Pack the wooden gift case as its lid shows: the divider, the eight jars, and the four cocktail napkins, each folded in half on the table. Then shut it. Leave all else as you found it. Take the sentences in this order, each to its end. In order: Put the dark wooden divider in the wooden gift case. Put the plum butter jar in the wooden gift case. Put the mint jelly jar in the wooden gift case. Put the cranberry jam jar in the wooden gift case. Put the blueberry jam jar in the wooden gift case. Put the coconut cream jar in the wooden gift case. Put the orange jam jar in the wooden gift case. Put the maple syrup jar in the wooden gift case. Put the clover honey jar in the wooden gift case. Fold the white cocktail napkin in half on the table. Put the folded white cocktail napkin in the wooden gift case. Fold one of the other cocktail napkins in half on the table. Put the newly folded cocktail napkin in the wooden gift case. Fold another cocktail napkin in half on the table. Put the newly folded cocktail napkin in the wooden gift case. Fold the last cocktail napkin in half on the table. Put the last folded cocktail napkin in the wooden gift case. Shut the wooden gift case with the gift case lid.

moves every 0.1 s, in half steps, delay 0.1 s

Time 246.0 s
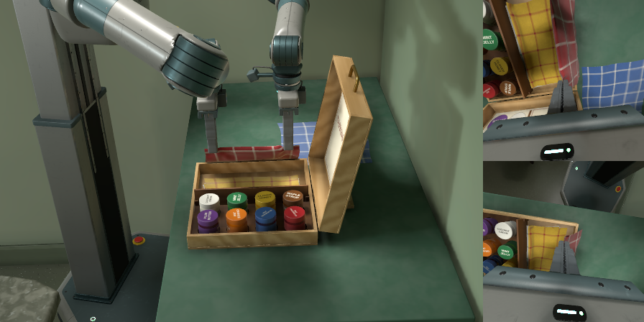C532 R471715611500600500500500600002e472619532 L520715611500600500501500600002e522632695

R499520475 L499518473
R499518473 L499518473e487506468
R499518473 L497520474
R499518473 L497520474
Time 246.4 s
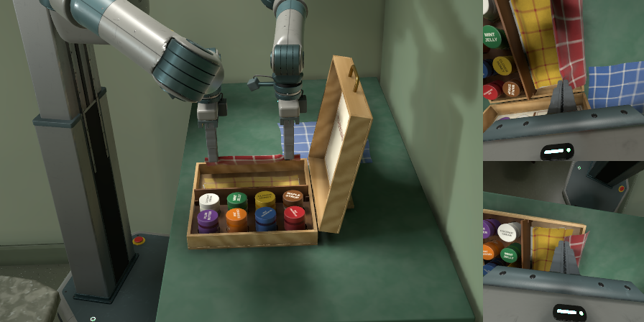C532 R471719606500600500501500600002e468620529 L520719606500600500501500600002e520634690

R499520473 L497520476
R497518476 L499518475
R497518476 L500516477
R497516476 L497516476
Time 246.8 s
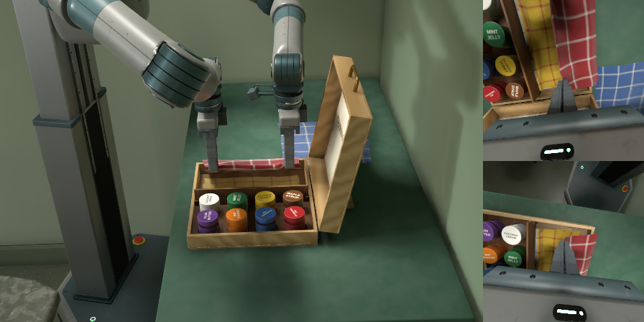C532 R471722601500600500501500600002e464620525 L520722601500600500500500600002e517635684

R497516476 L497516476
R497516476 L497516476
R497516476 L498516478
R499516475 L500516477
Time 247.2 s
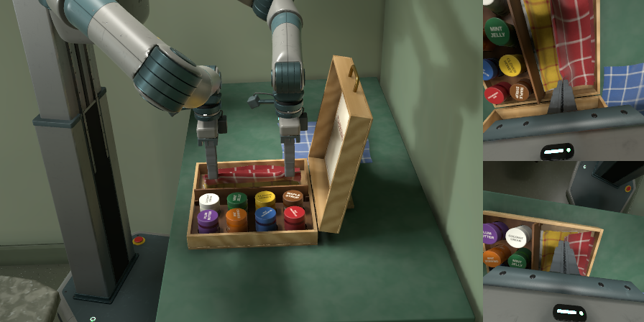C532 R471726596500600500500500600002e460621522 L520726596500600500501500600002e514637679

R500516477 L500514477
R499516482 L498514480
R498516486 L498514484
R499514488 L499514488
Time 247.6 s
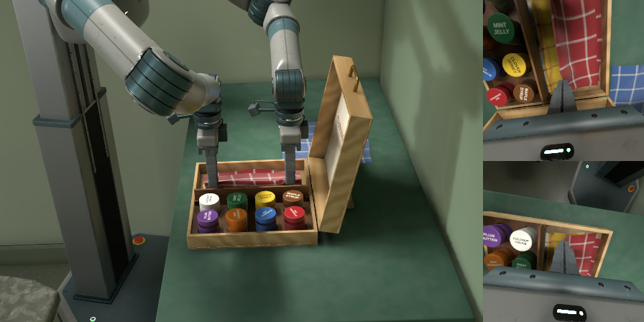C532 R471729592500600500501500600002e457621520 L520729592500600500501500600002e511639674

R499514490 L499514490
R499514488 L497514488
R497516488 L497516490
R497516488 L499514490
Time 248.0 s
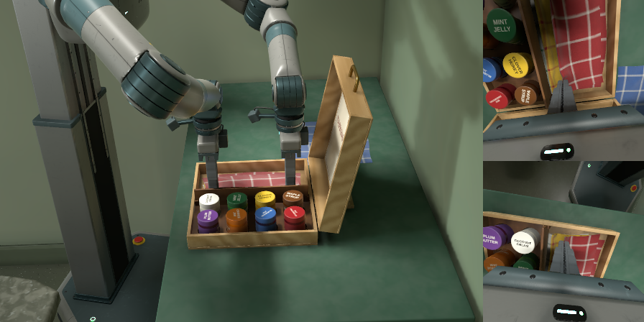C532 R471732590500600500501500600002e455622519 L520732590500600500501500600002e508640671

R497514490 L499514490
R500508494 L498508492
hold
R500500500
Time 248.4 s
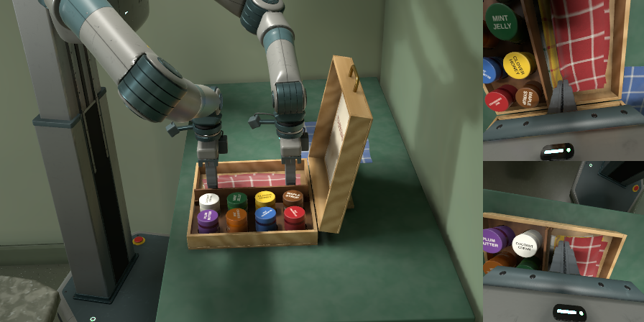C532 R471734588500600500500500600002e453623518 L520734588500600500501500600002e506642668

hold
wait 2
R498498499500500500507 L499498498500500500507
R499498496500500500513 L499498496500500500513
R498498494 L498498494
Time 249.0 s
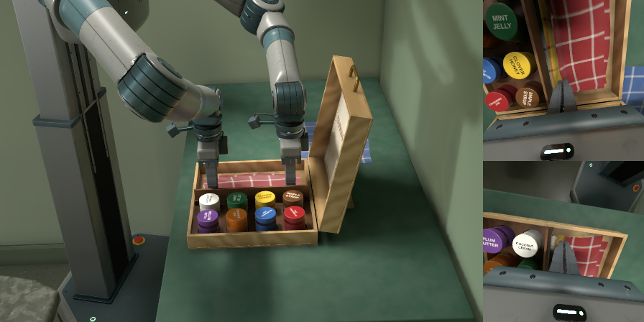C532 R471734588500600500500500600008e453623518 L520734587500600500501500600008e506642668

R498498494e488504493 L496496495
R499496496e486508494 L497496497
R498494499e486510496 L498494499
R498490501e491504496 L501490502
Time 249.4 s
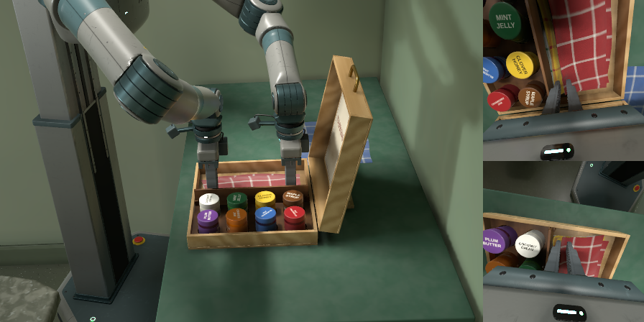C532 R471734586500600500500500600015e451624517 L520734586500600500501500600015e505642666

R499486502 L499484502
R499482502 L499480504
R499478502 L499478502
R497474505 L499474504e509482502
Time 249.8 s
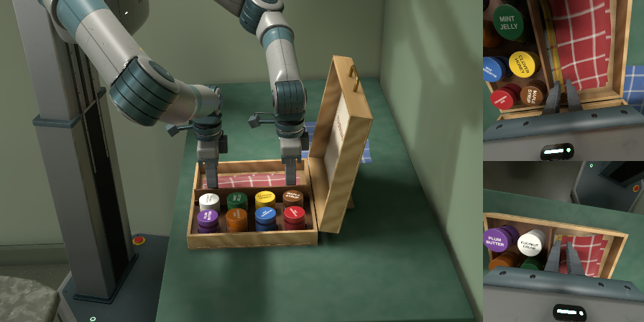C532 R471732586500600500500500600015e450624516 L520732586500600500501500600015e506641667

R498472507 L498470507
R498478507 L498476509
hold
R499494504
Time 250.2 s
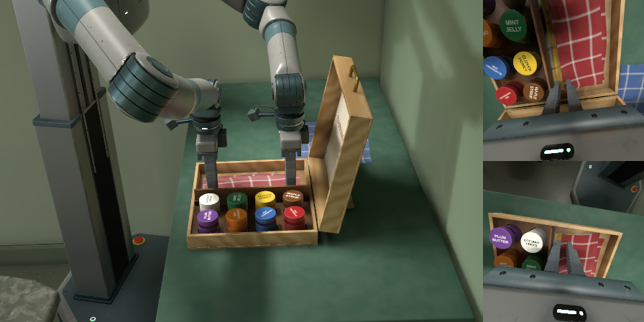C532 R471728587500600500500500600015e450621515 L520728586500600500501500600015e508638668

hold
R499498502
R497498505500500500503 L499496504500500500503
R499490517 L499490517
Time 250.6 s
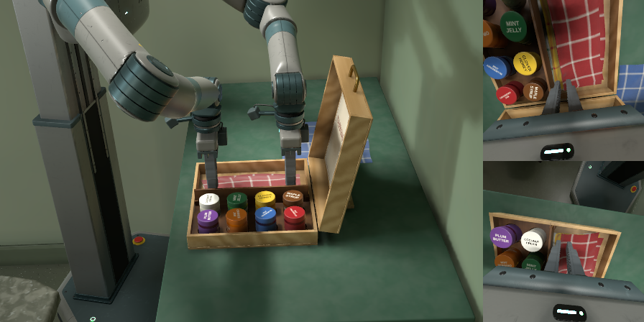C532 R471728587500600500500500600015e450621515 L520728587500600500501500600015e508638668

R498482530 L500482529
R499476540 L499476540
R499476548500500500505 L499474548498500501505
R500480566 L498480567
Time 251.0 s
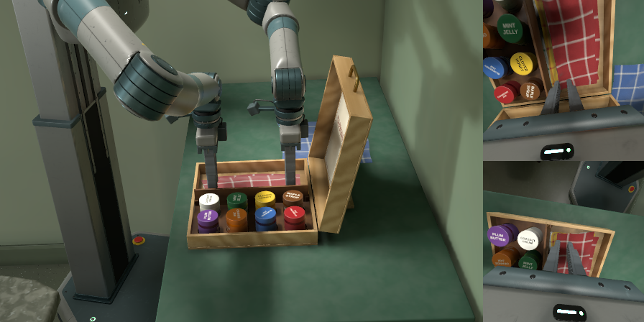C532 R471726591500600500501500600018e453621517 L520726590500600500501500600018e511637673

R499486585500500500504 L499486585500500500504e540494582
R499492600 L499492600e540494591
R499494606498500501503 L500494606501500502503e536496598
R499494606 L499494608e531496597
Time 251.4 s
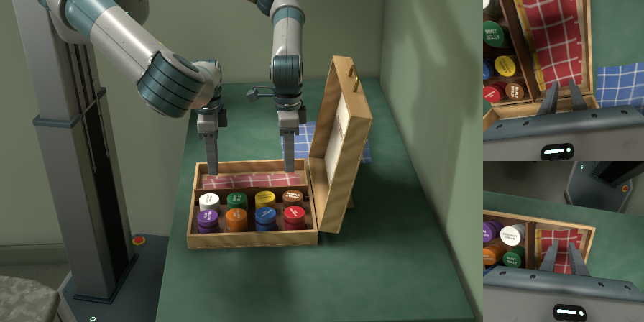C532 R471723604500600500501500600027e463625526 L520723603501600499501501600027e518636687

R500494606500500500503 L500494606501500502503
R514496602 L512496603
R527500598502500499504e561518591 L528500600502500501504
R538504597 L538502597
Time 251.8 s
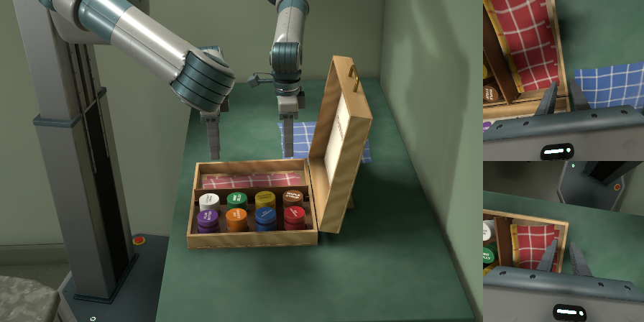C532 R472722622500600500501500600033e476632542 L521722622500600499501501600033e523635705

R541504596500500500503 L541504596502500501503
R543504596 L541504596500500500500
R545502593 L545504593e504488582
R553504577 L553506579
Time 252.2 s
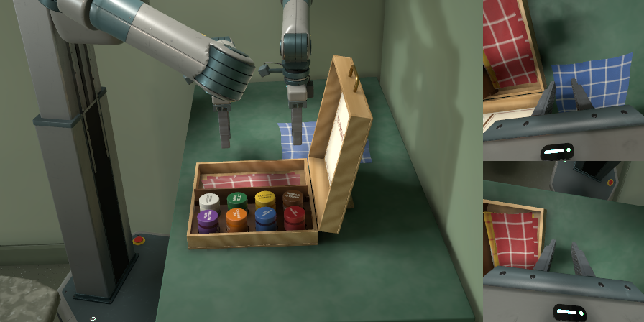C532 R479723639499600499501501600040e486634558 L528723639500600500501500600040e525634721

R562508559 L564508559
R571512545 L571512545
R574512542 L574512542
R574512542 L574512542
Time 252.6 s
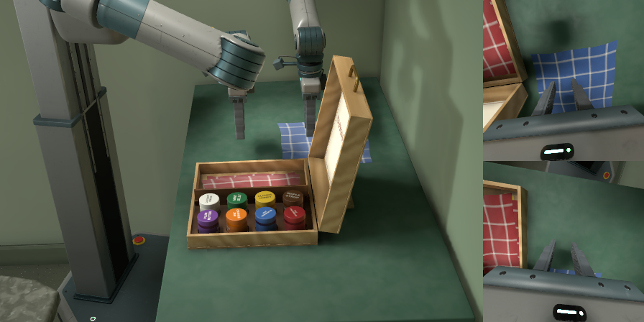C532 R490725651499600499501501600040e491635570 L539725651500600499501501600040e525632731

R573512540 L573512540
R571514530 L571514530
R569516516 L567516519e501502483
R566516506 L564516507
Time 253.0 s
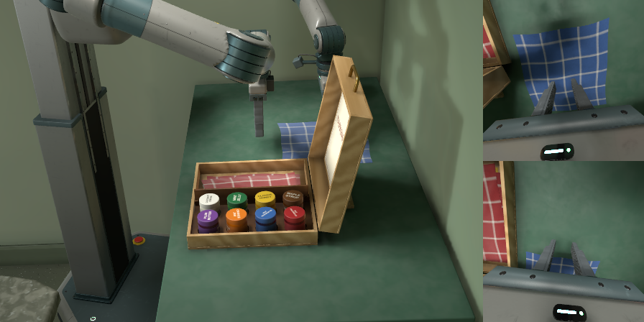C532 R503728658499600499501501600040e493635578 L552727658500600500501500600040e525633734

R565516503 L565516503
R564516505 L565516503
R562518506 L561516504
R552520502 L551520504
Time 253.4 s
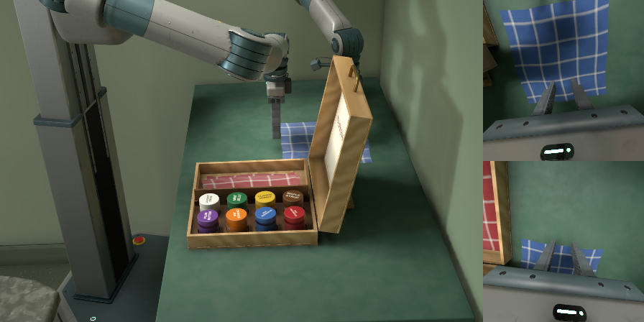C532 R515731659499600499501501600040e494635582 L564731659499600500501500600040e525633729

R538520502 L536520502
R520516498 L519514501
L508504498
hold
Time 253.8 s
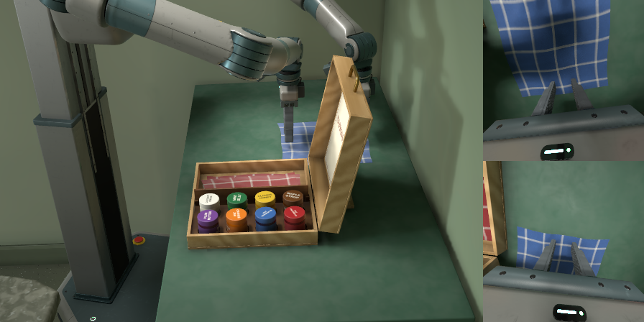C532 R523735660499600500501500600040e494637586 L572735659499600500500500600040e524636724

hold
L498498501
hold
hold
hold
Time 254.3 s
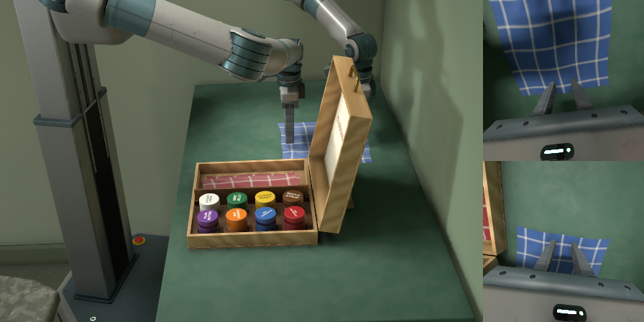C532 R523735659500600500501500600040e494637586 L572735659500600500501500600040e524636723

R497496497
hold
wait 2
R498504499 L498502499
R498510499 L498508499
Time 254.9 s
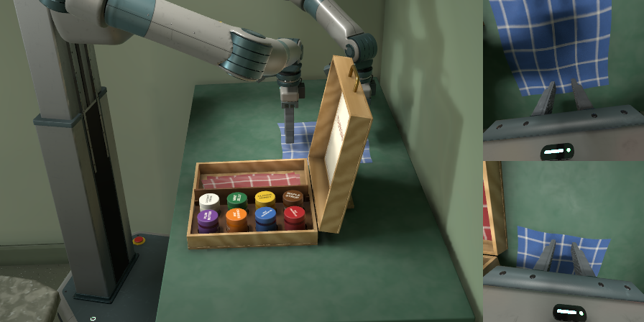C532 R523735659500600500501500600040e494637585 L572735659500600500501500600040e524636723

R498514499 L498512499
R498514499 L496512499
R498510499 L496510499
R498508499 L496508499
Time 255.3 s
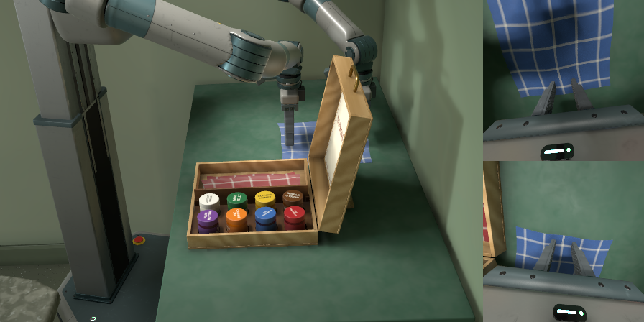C532 R523737659500600500501500600040e494638586 L572737659500600500501500600040e524637723

R498506499 L498506501
R498506499 L498504501
L498502499
hold
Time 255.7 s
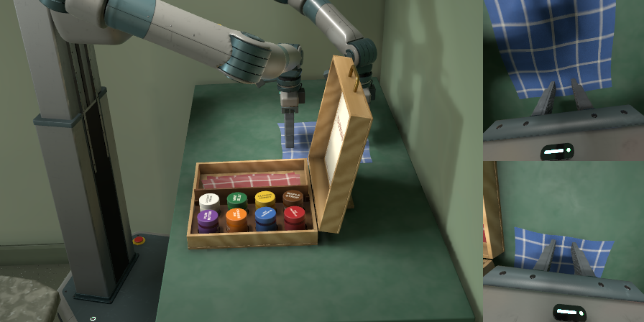C532 R523739659500600500501500600040e494639586 L572738659500600500500500600040e524638722

hold
R498502499500500500495 L498502499500500500495
hold
hold
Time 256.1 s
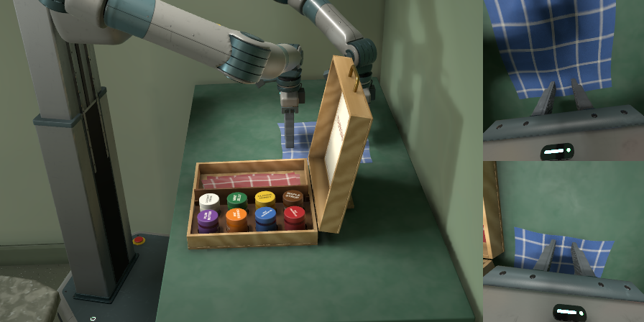C532 R523739659500600500501500600035e494639586 L572738659500600500500500600035e523638722

hold
R498502499500500500497 L498502499500500500497
hold
hold
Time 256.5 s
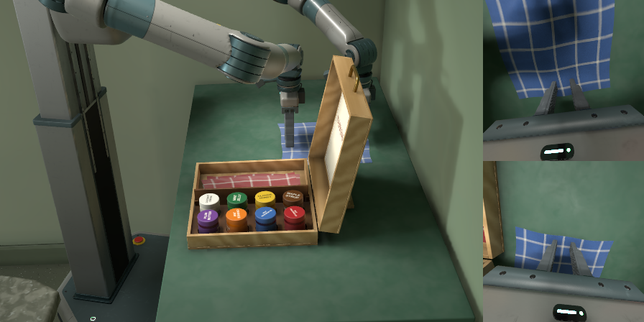C532 R523739659500600500501500600033e494639586 L572738659500600500500500600033e523638722

hold
R498502499500500500496 L498502499500500500496
hold
hold
hold
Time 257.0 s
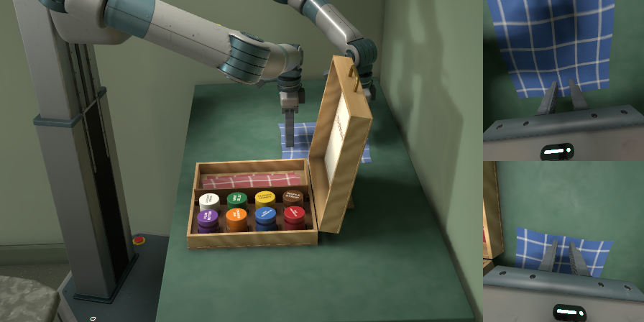C532 R523739659500600500501500600029e494639586 L572738659500600500500500600029e523638721

R498502499500500500496 L498502499500502500496
hold
hold
hold
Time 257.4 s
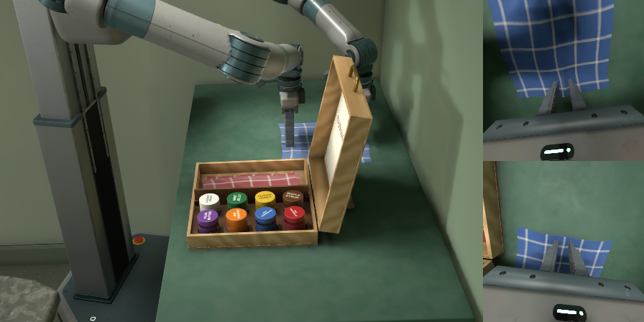C532 R523739659500600500501500600025e494639586 L572738659500600500501500600025e523638721

R498502499500500500497 L498502501500500500496
hold
R498502499500500500496 L498502501500500500497
hold
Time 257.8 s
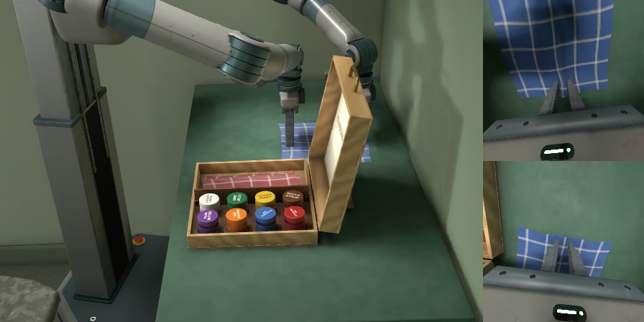C532 R523739659500600500501500600019e494639586 L572738659500600500501500600019e523638721

R498502499500500500496 L498502499500500500496
hold
R498502499500500500496 L496502499499500498496
hold
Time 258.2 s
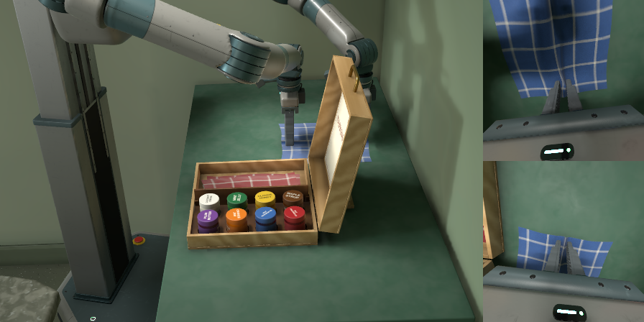C532 R523739659500600500501500600012e494639586 L572738659500600500501500600012e523638721

hold
hold
hold
R498502499500500500496 L498502501501500502496
hold
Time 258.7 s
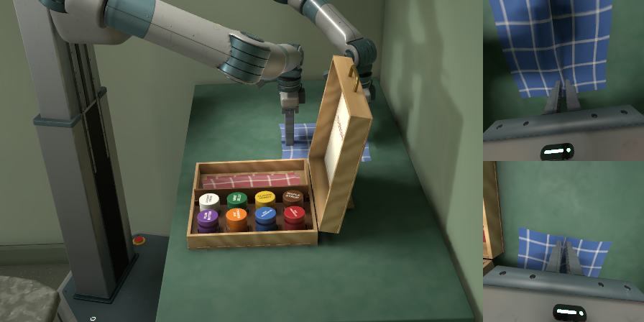C532 R523739659500600500501500600012e494639586 L572738659500600500501500600012e523638722

hold
hold
hold
R496502499500500500495
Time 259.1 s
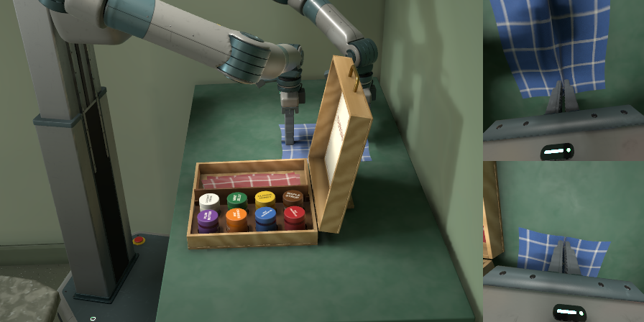C532 R523739659500600500501500600006e494639586 L572738659499600500501500600007e523638721

hold
hold
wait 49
R498494499 L498494501
R498486499 L496486501
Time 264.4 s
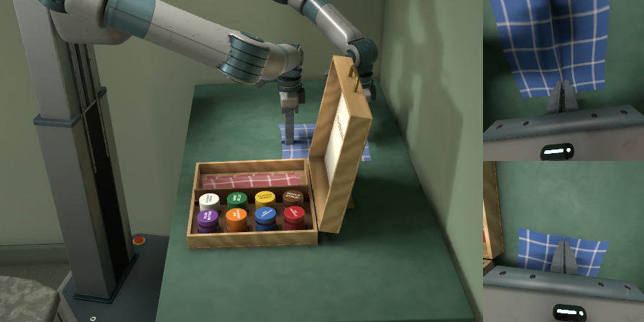C532 R523739659500600500501500600002e494639586 L572738659499600500501500600007e523638721

R498478499 L498478499499500498495e506484500
R496472501 L498472499
R496464501 L497462503
R497454503 L497454503
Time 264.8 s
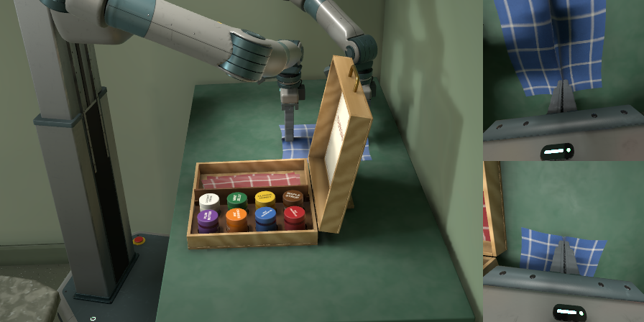C532 R523735659500600500501500600002e494637585 L572735659500600500501500600002e524636723

R499448502 L497448505
R499448502 L497446503
R497448503 L497446505
R497448505 L499446504
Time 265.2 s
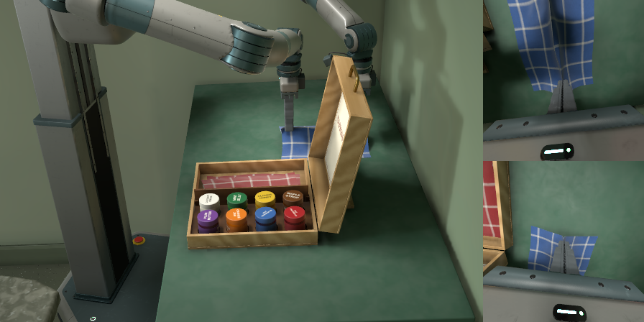C532 R523727660500600500501500600002e496633584 L572727660500600500501500600002e526631726

R495448505 L497450503
R495452504 L493452504502500501500
R493456504 L493454504
R493456504 L493454504
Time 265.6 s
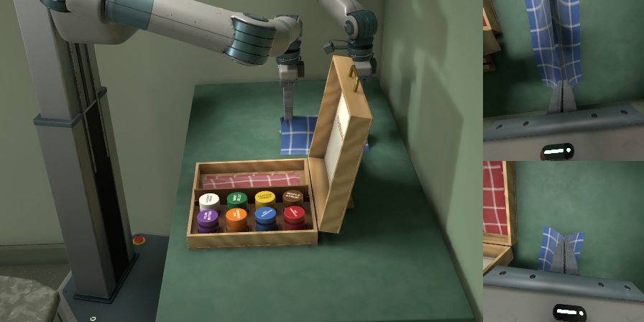C532 R523718661500600500501500600002e497627583 L572718661500600500501500600002e527627730

R493456504 L493456504502500499500e507470504
R491458505 L491456505502500499500e507470504
R483464507 L481464507e506478507
R472472510 L472472510504500501500
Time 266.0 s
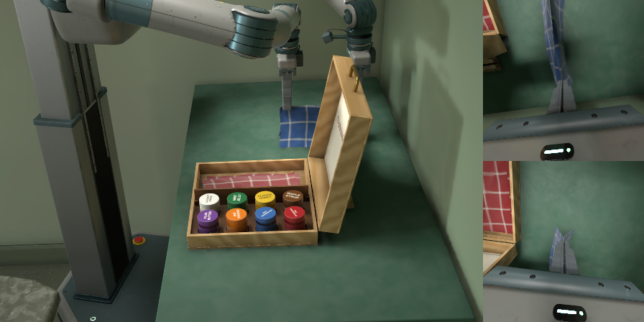C532 R522711661500600500501500600002e498623583 L571711662500600501501499600002e528622732

R464478514 L465478510
R461480515 L461480511
R452486515 L454486513504500501500
R444492516 L444492516
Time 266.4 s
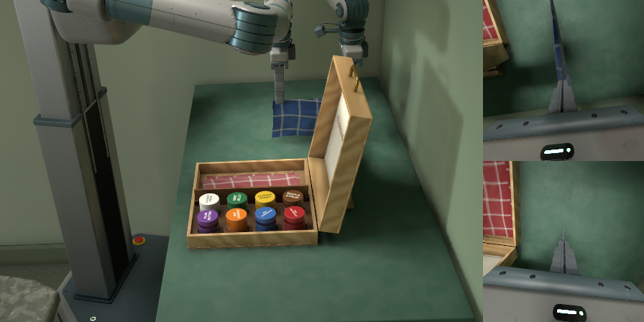C532 R516707664500600500501500600002e499621583 L565707664500600503501497600002e528619735

R438498515 L437496513504500501500
R435498514 L435498514504500501500
R435498514 L436498516506500500500
R435498514 L436498516
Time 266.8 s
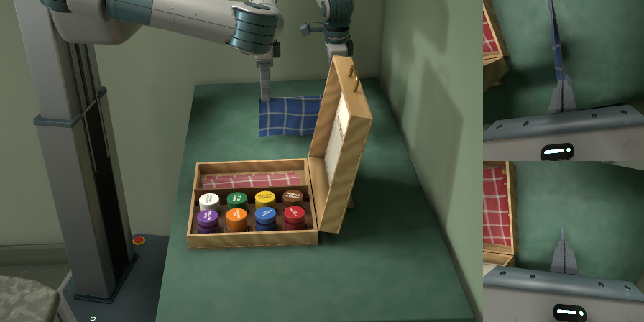C532 R506706667500600500501500600002e499622584 L555706666500600506500494600002e528619740

R435500514 L436498516504500501500e498496515
R435500514 L436498516504500501500
R436500516 L436498516506500500500
R436498516 L436498516506500500500
